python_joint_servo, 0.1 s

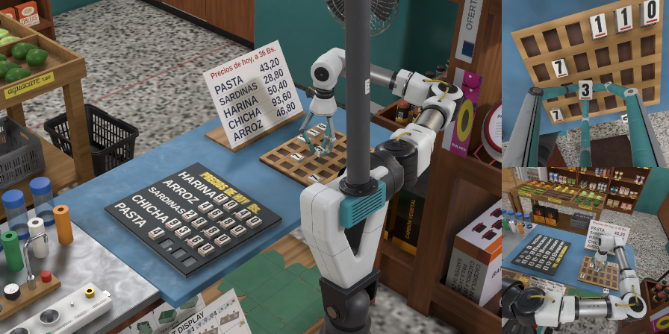R joints 90 77 -76 99 -91 97 -28, 495 -416 59, 0 0 -100, -65 -76 0, 28, tips 0 -20 199, 18 11 200, -18 10 200. Torso joints 255. Base. Camera -830 1106 1383, 60 -56 -57, -67 -74 1
arm.servo_j([1.562, 1.341, -1.327, 1.720, -1.595, 1.685, -0.486])
arm.gripper.move(0.028)
arm.move_thumb(0.000, -0.020, 0.199)
arm.move_index(0.018, 0.011, 0.200)
arm.move_middle(-0.018, 0.010, 0.200)
torso.move(0.255)
base.move(0.000, 0.000, 0.000)

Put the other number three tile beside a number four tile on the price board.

arm.servo_j([1.557, 1.211, -1.318, 1.817, -1.589, 1.704, -0.069])
arm.gripper.move(0.014)
arm.move_thumb(0.000, -0.013, 0.197)
arm.move_index(0.007, 0.002, 0.196)
arm.move_middle(-0.013, 0.008, 0.199)
